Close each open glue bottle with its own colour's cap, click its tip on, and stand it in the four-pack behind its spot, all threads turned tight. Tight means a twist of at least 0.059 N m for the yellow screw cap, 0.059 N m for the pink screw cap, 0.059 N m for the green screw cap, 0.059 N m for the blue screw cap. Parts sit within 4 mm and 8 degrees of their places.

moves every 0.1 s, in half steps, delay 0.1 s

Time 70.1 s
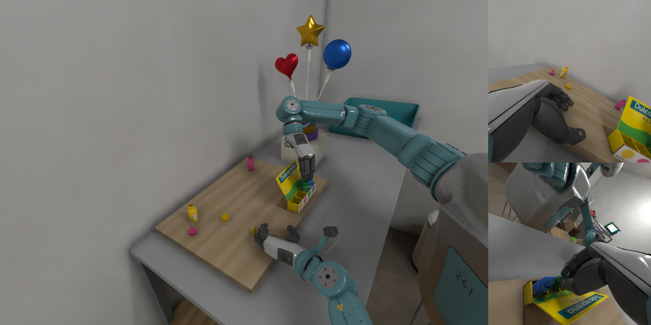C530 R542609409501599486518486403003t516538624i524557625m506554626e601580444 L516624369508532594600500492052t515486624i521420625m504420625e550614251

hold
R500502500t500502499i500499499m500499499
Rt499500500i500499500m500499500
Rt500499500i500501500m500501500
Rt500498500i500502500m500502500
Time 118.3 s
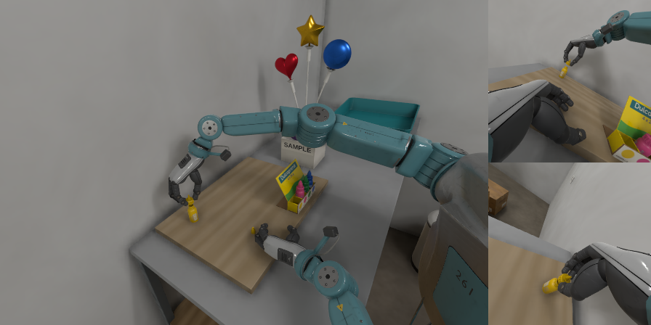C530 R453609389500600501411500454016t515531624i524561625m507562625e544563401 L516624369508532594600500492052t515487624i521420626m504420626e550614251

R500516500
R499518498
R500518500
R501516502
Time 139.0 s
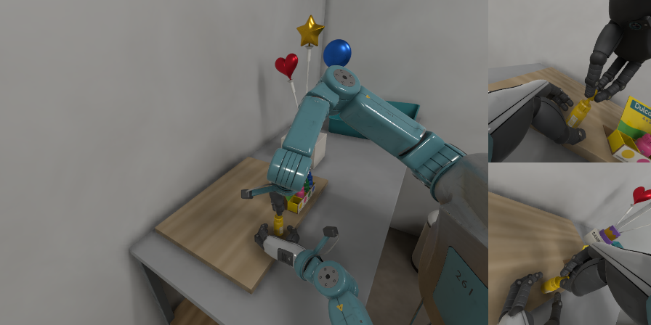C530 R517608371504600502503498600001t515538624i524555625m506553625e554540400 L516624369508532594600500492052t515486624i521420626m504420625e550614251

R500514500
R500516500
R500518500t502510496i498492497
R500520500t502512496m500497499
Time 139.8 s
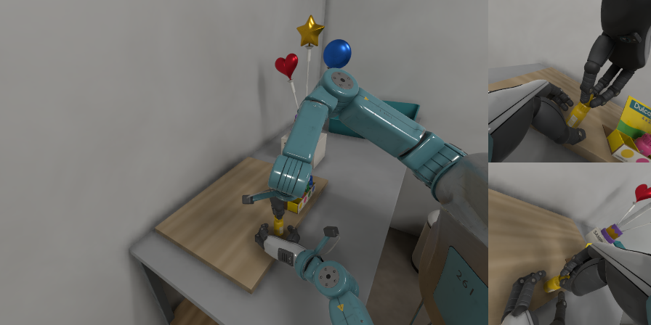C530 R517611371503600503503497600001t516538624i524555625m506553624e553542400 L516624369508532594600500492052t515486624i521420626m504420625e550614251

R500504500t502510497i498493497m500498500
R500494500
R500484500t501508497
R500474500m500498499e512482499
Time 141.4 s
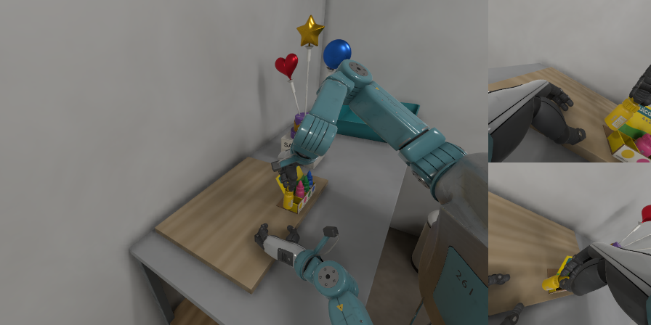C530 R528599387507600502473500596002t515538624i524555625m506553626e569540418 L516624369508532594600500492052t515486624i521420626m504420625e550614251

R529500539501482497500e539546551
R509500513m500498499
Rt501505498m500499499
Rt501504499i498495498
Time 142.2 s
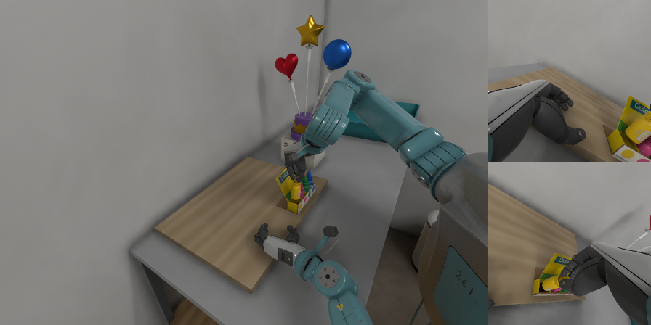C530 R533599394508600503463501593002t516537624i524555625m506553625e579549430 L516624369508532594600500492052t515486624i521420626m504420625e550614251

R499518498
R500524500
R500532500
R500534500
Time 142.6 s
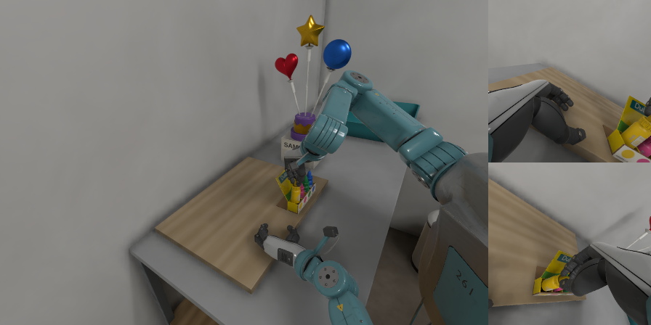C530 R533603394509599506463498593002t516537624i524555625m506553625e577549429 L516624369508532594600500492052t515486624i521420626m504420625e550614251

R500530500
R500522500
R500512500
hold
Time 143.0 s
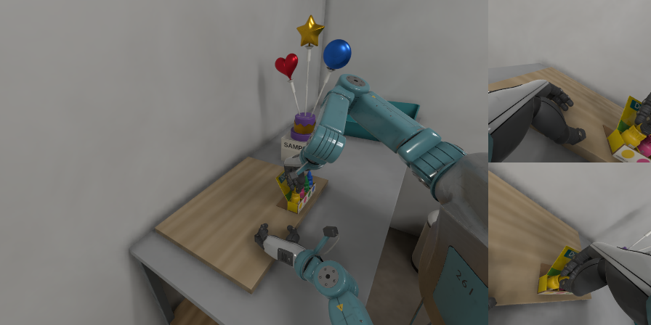C530 R533609394509599506463498593002t516537624i524555625m506553625e575552429 L516624369508532594600500492052t515486624i521420626m504420625e550614251

hold
Rt501504499i499496499
Rt500501500i500499500
Rt500499500i500501500m500501500
Rt500499500m500502500
Rt500498500i500502500m500503500
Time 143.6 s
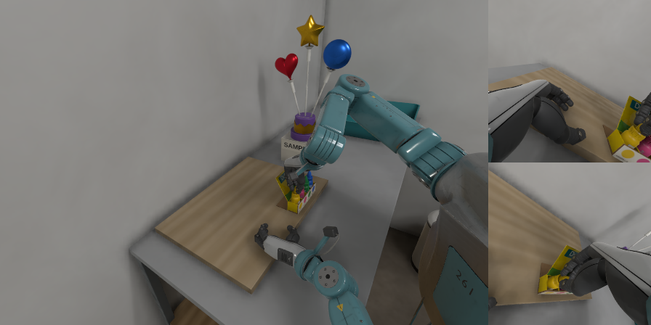C530 R533609394509599506463498593004t515536624i524557626m506554625e575552429 L516624369508532594600500492052t515486624i521420626m504420625e550614251

Rt500497500i500502500m500503500
Rt500494500i500505499m500508500
Rt500490500i500511499m500515500
Rt500493500i499511499m500514500
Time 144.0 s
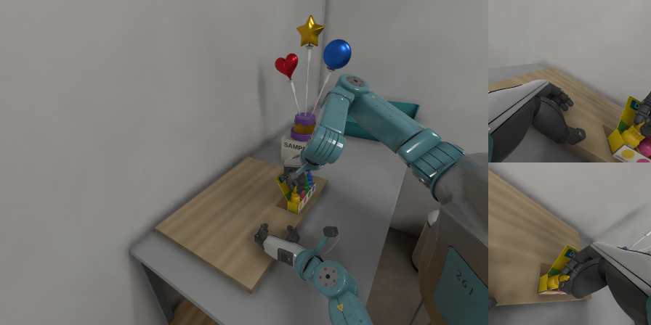C530 R533609394509599506463498593014t515532624i524561625m506560625e575552429 L516624369508532594600500492052t515486624i521420626m504420625e550614251

Ri500506500m500506500
Ri500500501
Rt500499500m500498500
R500496500 L500496500
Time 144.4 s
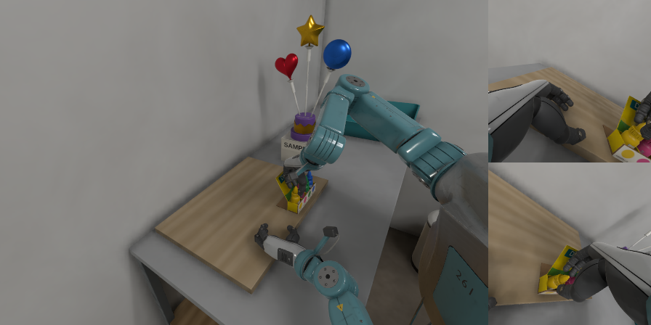C530 R533609394509599506463498593028t515526624i524569625m506569625e575552429 L516624369508532594600500492052t515486624i521420626m504420625e550614251

R500470500 L499474496
R500442500498500501500e515478497 L498450489
R503430501494500509500e529482507 L498432472
R504436502491500518500e536494514 L496428459
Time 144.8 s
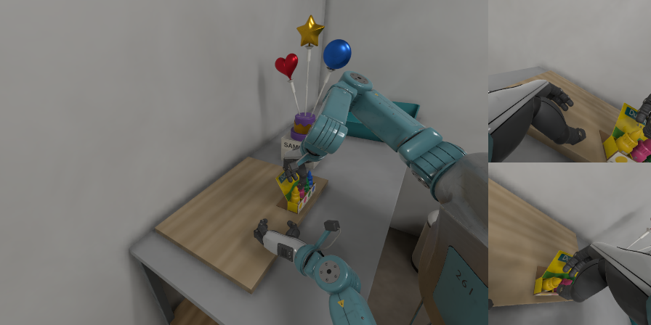C530 R533601394508600505463498593027t515526624i524568626m506568625e577550429 L516617367507532594600500492052t515486624i521420626m504420625e548611250

R501462502493500514500 L496434459
R500486500 L496448466
L499472481
hold
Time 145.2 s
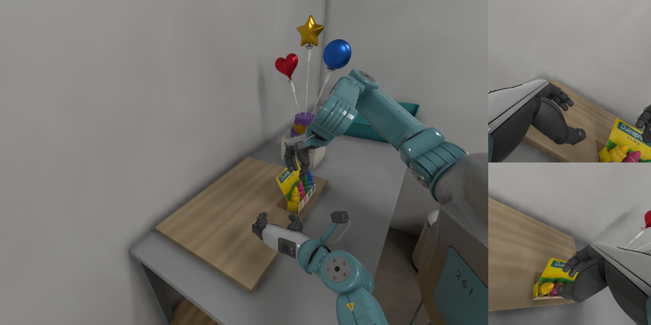C530 R533594394500600500463500593027t515526624i524568626m506568625e582549431 L515604359507532594600500492052t515486624i521420626m504420625e545601242

L500500500
hold
hold
hold
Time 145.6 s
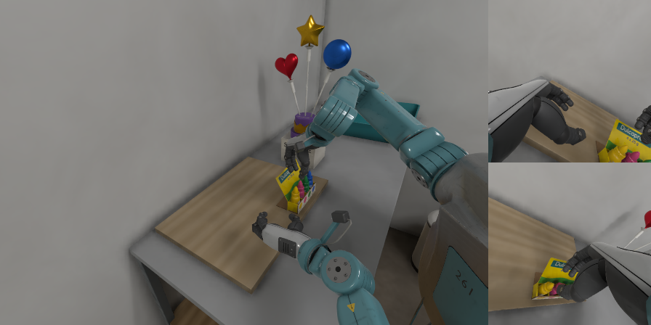C530 R533594394500600501463499593027t515526624i524568626m506568625e582549431 L515604359508532594600500492052t515486624i521420626m504420625e545600241

hold
hold
hold
hold
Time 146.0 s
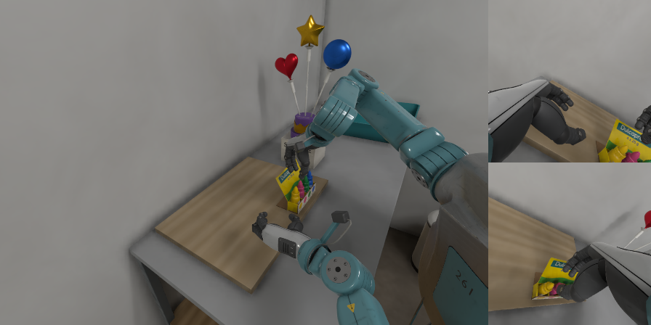C530 R533594394500600501463499593027t515526624i524568626m506568625e582549431 L515604359508532594600500492052t515486624i521420626m504420625e545601241

done
